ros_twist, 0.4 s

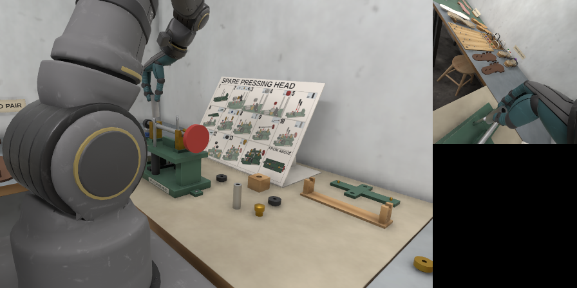R 335 361 1043, -3 -2 -100, -26 97 -1, 10, tips 14 27 105, 17 50 106, 3 49 105. Base. Camera -16 -294 1117, 63 73 -25, 76 -64 3

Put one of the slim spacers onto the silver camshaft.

twist: {linear: {x: 0.000, y: -0.001, z: -0.017}, angular: {x: 0.00, y: 0.00, z: 0.00}}
gripper: {position: 0.000}
thumb: {thumb_x: 0.000, thumb_y: 0.000, thumb_z: 0.000}
index: {index_x: 0.000, index_y: 0.000, index_z: 0.000}
middle: {middle_x: 0.000, middle_y: 0.000, middle_z: 0.000}
cmd_vel: {linear: {x: 0.000, y: 0.000}, angular: {z: 0.000}}
